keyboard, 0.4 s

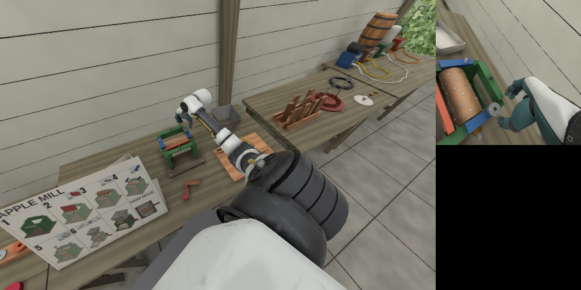R -174 569 594, -4 100 2, -86 -5 51, 49, tips 15 15 125, 24 79 125, 6 78 126, -10 40 66, -22 39 60. Base. Head -50 51. Camera 1495, 1 79 62, 100 -1 0

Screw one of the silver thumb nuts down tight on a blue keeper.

> d2 w1 x1
